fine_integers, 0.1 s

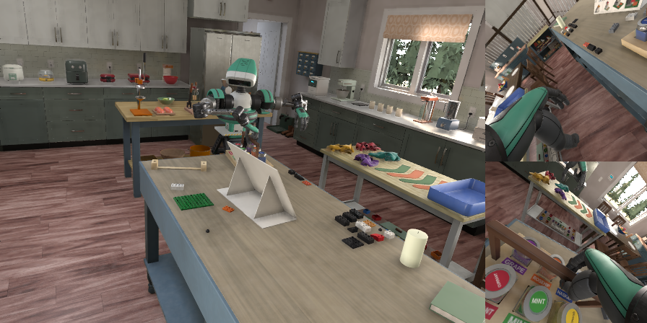R 553 -155 144, -1 0 -100, 13 99 0, 0, tips 15 41 122, 21 53 124, 6 47 121, -10 44 56, -22 42 51. L 441 276 192, -1 0 -100, -100 0 1, 61, tips 15 -9 124, 24 -84 125, 6 -85 125, -10 -40 66, -22 -39 59. Base. Camera 2387 -1125 770, -84 42 -34, 42 90 8
55280,-15543,14399,-1997,-31220,29,0,1525,4089,12226,2111,5301,12360,645,4720,12093,-1049,4358,5551,-2215,4197,5083,44125,27583,19225,22170,-22180,-118,6061,1476,-884,12396,2376,-8428,12548,583,-8463,12487,-979,-4014,6582,-2164,-3935,5939,0,0,0

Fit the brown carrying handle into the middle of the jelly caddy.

54678,-15361,15061,-2032,-31084,18,56,1870,7127,10608,1916,3678,11631,509,4093,11630,-1071,4320,5539,-2141,4108,5147,43943,27592,19281,22177,-22189,-97,6081,1479,-844,12392,2379,-8392,12549,581,-8468,12483,-981,-4022,6532,-2154,-3981,5908,18,-8,-1
